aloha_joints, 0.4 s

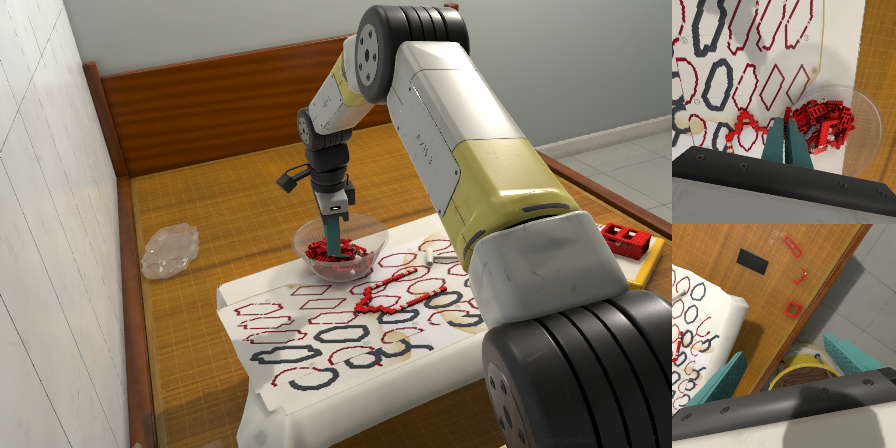R joints -20 38 0 75 -9 70 24, 655 23 616, 0 0 -100, 0 -100 0, 110. L joints 33 57 -19 65 13 47 77, 599 630 379, 10 9 -99, 79 59 13, 6. Camera -236 168 976, 76 41 -50, 43 -90 -9
[0.575, 0.994, -0.335, 1.128, 0.226, 0.813, 1.341, 0.05, -0.349, 0.667, 0.002, 1.307, -0.163, 1.225, 0.410, 1.00]

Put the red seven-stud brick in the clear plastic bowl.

[0.591, 1.218, -0.354, 0.697, 0.256, 0.915, 1.480, 0.00, -0.349, 0.666, 0.002, 1.308, -0.163, 1.225, 0.410, 1.00]
